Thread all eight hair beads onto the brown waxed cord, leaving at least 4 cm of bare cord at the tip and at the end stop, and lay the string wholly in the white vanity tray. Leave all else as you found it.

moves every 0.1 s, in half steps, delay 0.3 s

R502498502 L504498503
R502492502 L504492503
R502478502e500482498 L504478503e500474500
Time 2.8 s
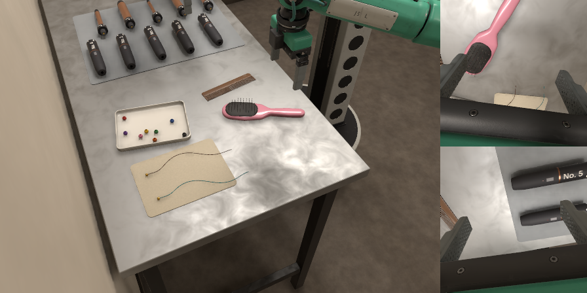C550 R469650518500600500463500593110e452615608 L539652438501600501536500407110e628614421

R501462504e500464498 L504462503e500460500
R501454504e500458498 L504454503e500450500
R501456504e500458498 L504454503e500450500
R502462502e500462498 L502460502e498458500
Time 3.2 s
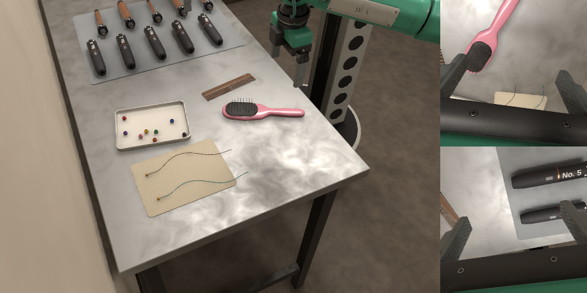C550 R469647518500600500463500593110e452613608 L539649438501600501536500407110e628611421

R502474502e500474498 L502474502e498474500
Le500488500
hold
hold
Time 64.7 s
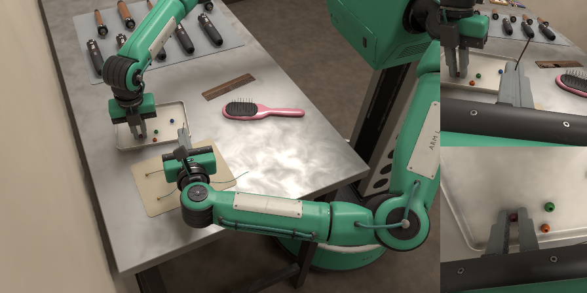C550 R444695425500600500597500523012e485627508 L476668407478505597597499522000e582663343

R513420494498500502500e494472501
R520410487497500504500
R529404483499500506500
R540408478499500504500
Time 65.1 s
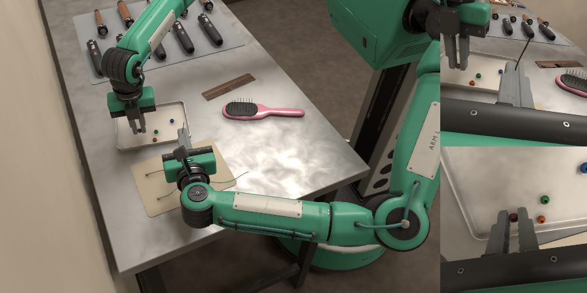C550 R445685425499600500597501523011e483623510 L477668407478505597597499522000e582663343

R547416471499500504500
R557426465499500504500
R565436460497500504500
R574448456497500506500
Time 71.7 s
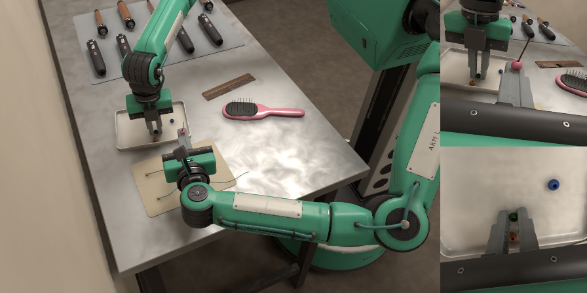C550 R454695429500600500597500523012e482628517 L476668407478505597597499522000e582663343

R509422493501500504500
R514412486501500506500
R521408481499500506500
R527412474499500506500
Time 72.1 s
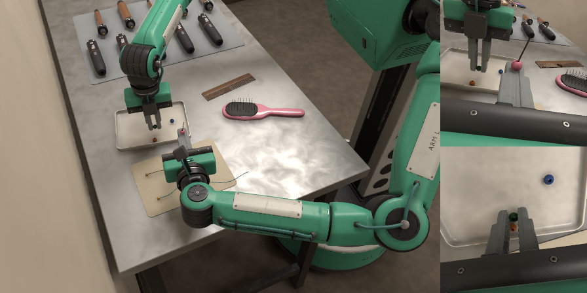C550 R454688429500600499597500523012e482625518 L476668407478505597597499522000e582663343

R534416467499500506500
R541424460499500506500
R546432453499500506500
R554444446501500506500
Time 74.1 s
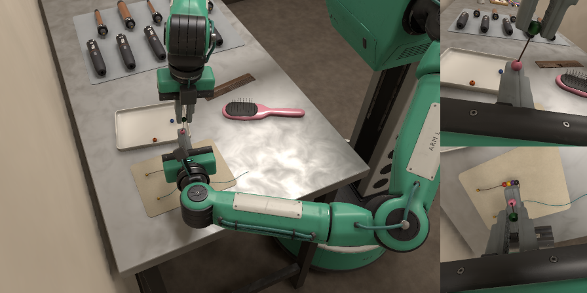C550 R479655401487599499597513522012e488606495 L476668407478505597597499522000e582663343

R498514502
R498520502
R498522502e500522498
R498514502
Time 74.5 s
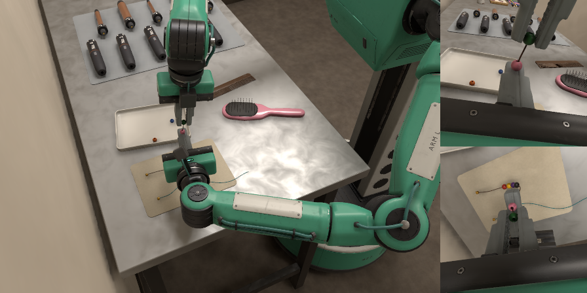C550 R478658402487599499597513523012e488607496 L476668407478505597597499522000e582663343

hold
hold
hold
hold
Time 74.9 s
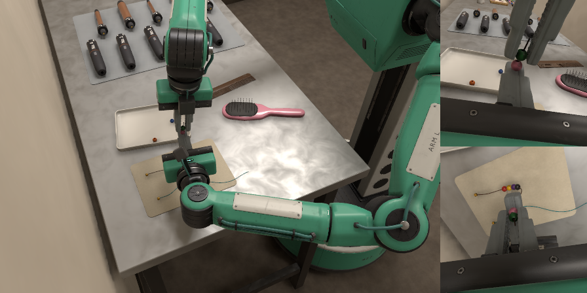C550 R478662401487599499597513523012e488610495 L476668407478505597597499522000e582663343

R502498502500500500511
hold
hold
R501498504
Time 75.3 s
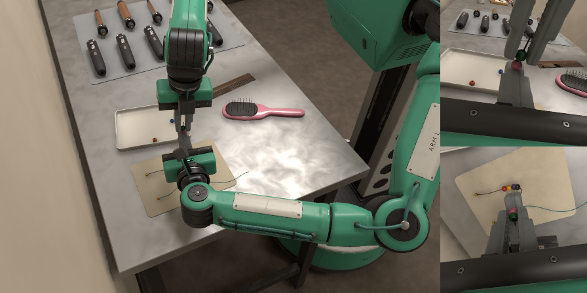C550 R478662401487599499597513523012e488610495 L476668407478505597597499522000e582663343

R501496504
R504490503
R506482501498500500478
R506484503
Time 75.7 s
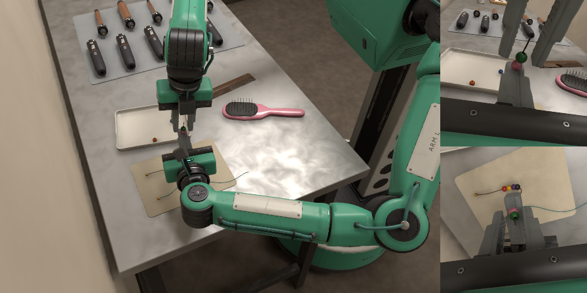C550 R478662401487599499597513523023e488610495 L476668407478505597597499522000e582663343

hold
hold
L502500502500500500540
L502500502500500500540
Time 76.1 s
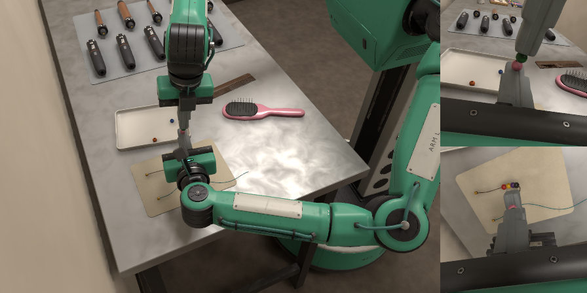C550 R478660401487599499597513522000e488609496 L477668407478505597597500522000e582663343

L502498502500500500540
R502498502
hold
R500498502502500490500
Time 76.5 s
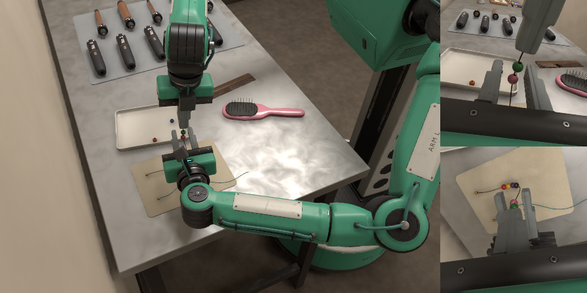C550 R478659401487599498597513522000e488609496 L476668407478505597597499522038e582663343

R498498502503500480500
R498500502504500474500
R499500504502500474500 L502498502500500502500
R499498504501500484500
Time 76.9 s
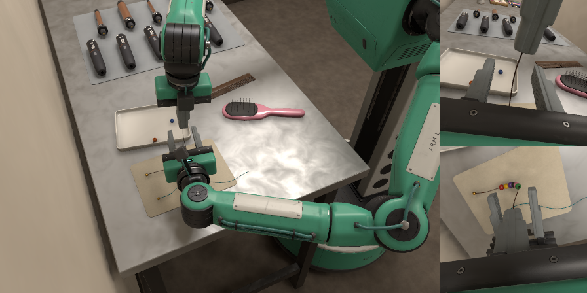C550 R478659401494600500597506523000e488610495 L477668407478505597597499522046e582663343

hold
hold
hold
hold
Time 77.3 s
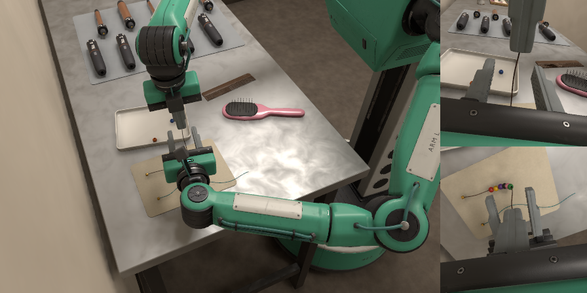C550 R477660401507600502597493523000e489612493 L476668407478505597597500522046e582663343

hold
R502498502
hold
hold
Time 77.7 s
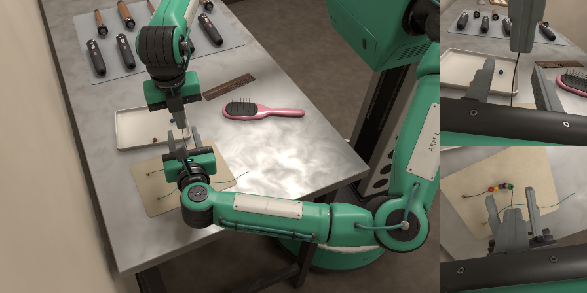C550 R477660401507600501597493523000e489612493 L477668407478505597597500522046e582663343

hold
hold
L502498502501500494478
L502498502502500490460
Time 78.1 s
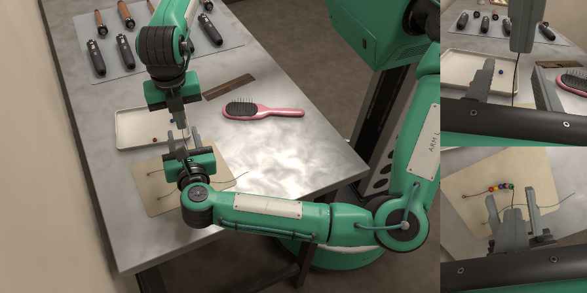C550 R477660401507600501597493523000e489612493 L477668407478505597597500522046e582663343

L502496502501500494467
hold
hold
hold
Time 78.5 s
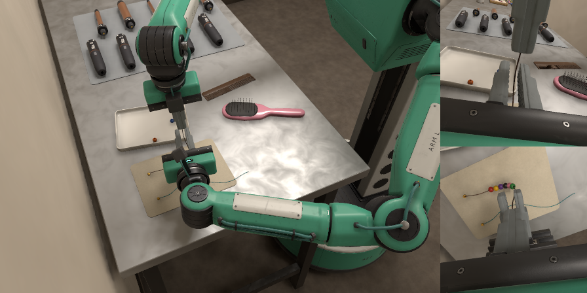C550 R477660401507600501597493523000e489612493 L477668407478505597597495522000e582663343

hold
hold
hold
hold
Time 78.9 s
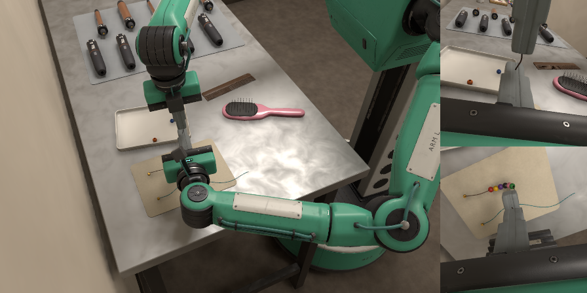C550 R477660401507600501597493523000e489612493 L477668407478505597597495522000e582663343

hold
hold
hold
hold
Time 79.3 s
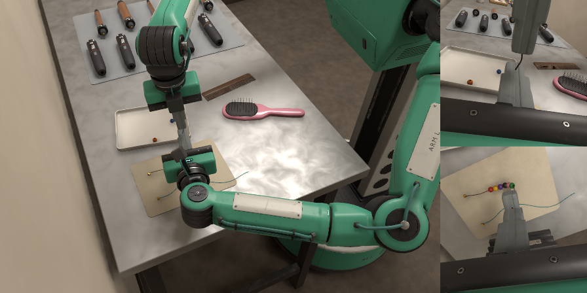C550 R477660401507600501597493523000e489612493 L477668407478505597597496522000e582663343

hold
hold
hold
hold
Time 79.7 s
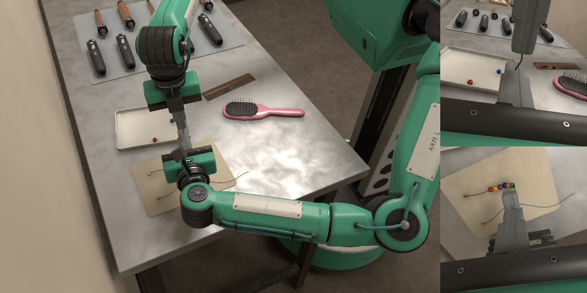C550 R477660401507600501597493523000e489612493 L477668407478505597597496522000e582663343

R502498502500500500524
hold
hold
hold
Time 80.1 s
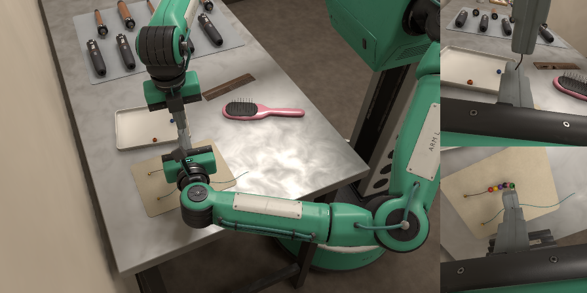C550 R477660401507600502597493523007e489612493 L477668407478505597597496522000e582663343

R501494504
R502482502
R499468508
R490466535500500502500
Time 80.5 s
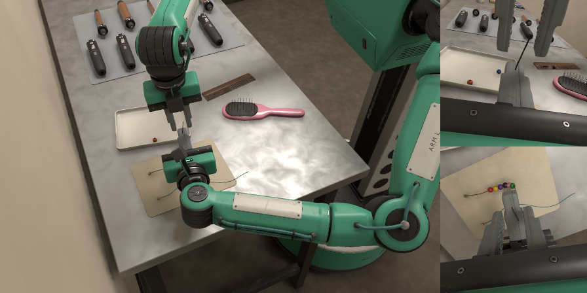C550 R477660401507600502597493523024e489612492 L477668407478505597597496522000e582663343

R481474566
R471484588500500502500
R468496596500500502500
R470516594500500502500
